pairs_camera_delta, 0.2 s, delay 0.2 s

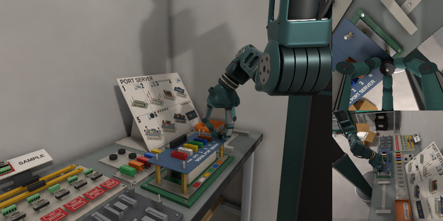R 180 76 686, 4 97 22, 93 5 -37, 26, tips 0 -22 152, 18 11 152, -19 11 151. Base. Camera 320, -3 -98 -22

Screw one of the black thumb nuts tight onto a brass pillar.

position x=-1 y=-1 z=+0 rotation rx=-1.0 ry=-27.8 rz=-6.0 grip=-3 thumb thumb_x=+0 thumb_y=+2 thumb_z=+0 index index_x=-2 index_y=-2 index_z=+0 middle middle_x=+2 middle_y=-1 middle_z=+0 | base forward=+0 left=+0 turn_left=+0.0
